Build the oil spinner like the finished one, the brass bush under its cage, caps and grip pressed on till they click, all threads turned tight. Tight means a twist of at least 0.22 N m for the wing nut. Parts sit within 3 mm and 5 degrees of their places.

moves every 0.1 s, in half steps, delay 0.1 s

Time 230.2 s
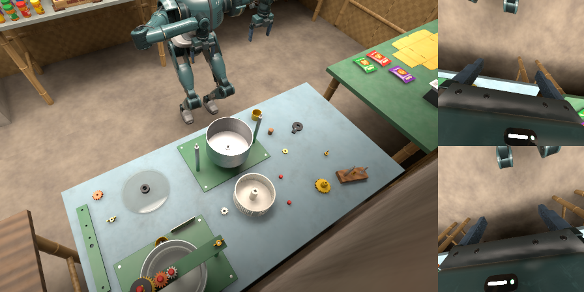C557 R492718540501600499588500548110e421673515 L569701571499600500588501548110e611660632

hold
R509502492499500498500
R525508480496500498493
R550514463492500496500
R573520444488498494491
R587524433485498491500
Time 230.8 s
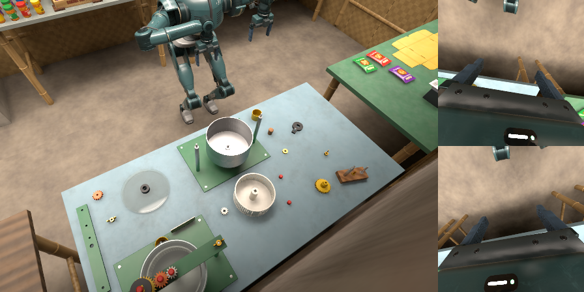C557 R500720534503600495587500549099e425674514 L569701571499600500588501548110e611660632

R594526425484500490494e563504495
R597526422484500490500
R599526423484498490495
R598526424484498490500
R598524424481498489494
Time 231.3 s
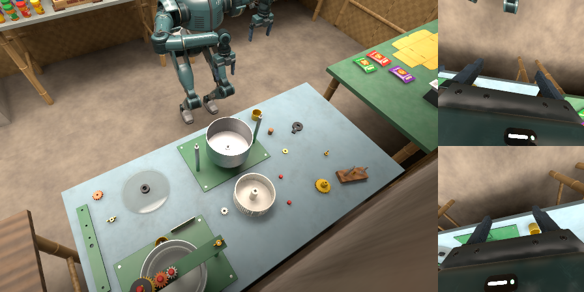C557 R526727513511598481587500550087e443677512 L569701571499600500588501548110e611660632

R598526424481498489500
R598524424483498488495
R597524422484498490500
R598526424484500490496
R593526428484500490500
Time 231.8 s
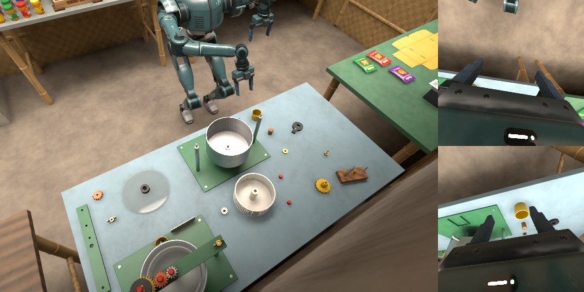C557 R553734491519592466586501551072e464682516 L569701571499600500588501548110e611660632

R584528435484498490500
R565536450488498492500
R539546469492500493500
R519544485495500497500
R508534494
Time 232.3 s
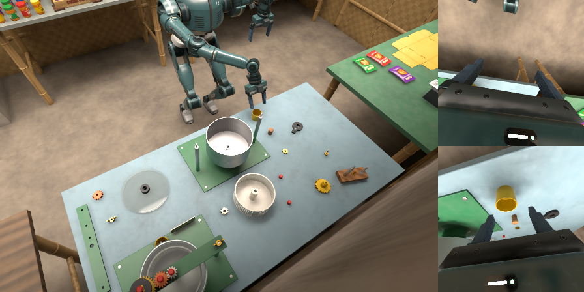C557 R569744478525587457586501551072e484689527 L569701571499600500588501548110e611660632

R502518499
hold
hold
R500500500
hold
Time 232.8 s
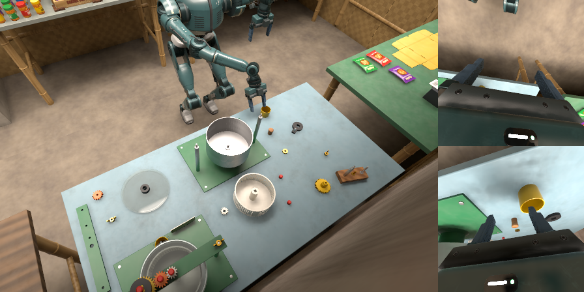C557 R570747478525587457586501551072e486692528 L569701571499600500588501548110e611660632

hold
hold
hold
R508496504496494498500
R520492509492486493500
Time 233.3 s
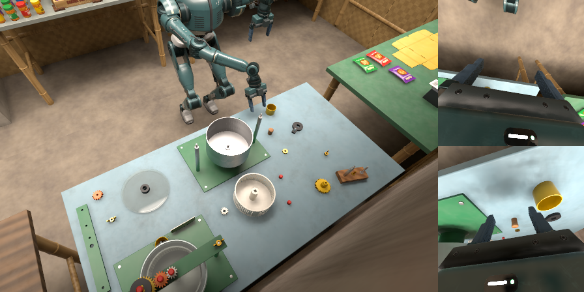C557 R570747478526586457585501552072e486692528 L569701571499600500588501548110e611660632

R533486515487478490500
R543482522483470485500
R546480525482468484500
R540484521485472484500
R532500518490478488500
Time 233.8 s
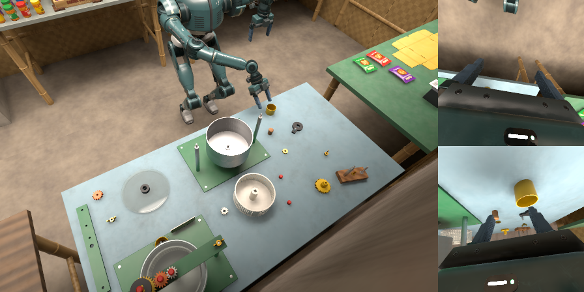C557 R580743483546576454570501571072e482692525 L569701571499600500588501548110e611660632

R520518512494484492500
R509524505496492495500
R503520500
hold
R500502500
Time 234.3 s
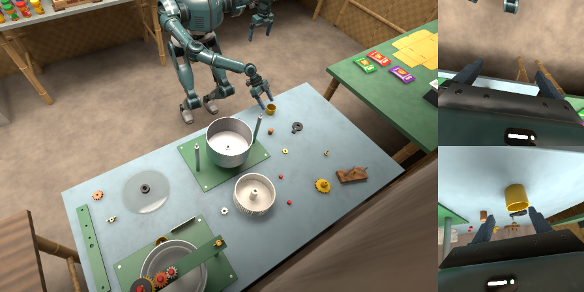C557 R584747485555571456563500578072e481695525 L569701571499600500588501548110e611660632

hold
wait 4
R513496507
R526492513
R533490519
R532494518
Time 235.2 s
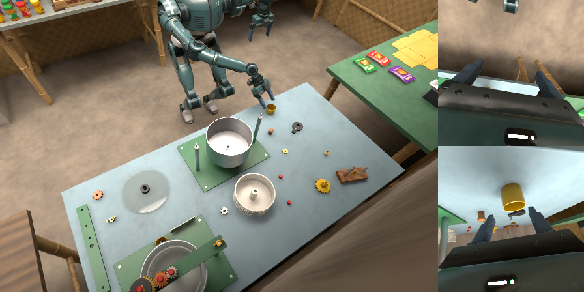C557 R587746487555571455563500578072e484695527 L569701571499600500588501548110e611660632

R522504511
R507514502
R500510500
hold
hold
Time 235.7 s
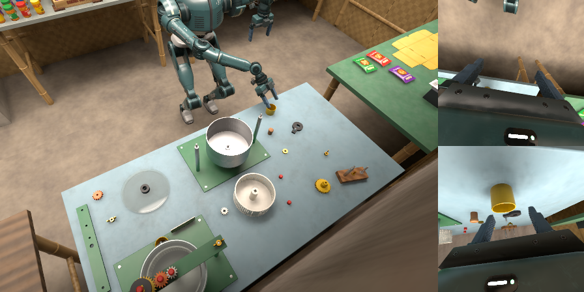C557 R592747489555571455563500578072e489696531 L569701571499600500588501548110e611660632

hold
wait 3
R500506490
R499510483497500500500
R499512483497500497500
R499510483497500497497
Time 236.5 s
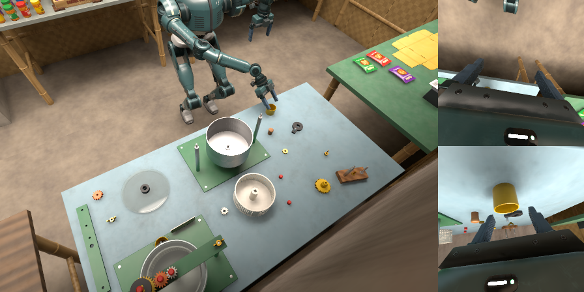C557 R592749487555570455563501578072e490697532 L569701571499600500588501548110e611660632

R500516487
R500522497500500500497
R500526500
R500526500
R500518500
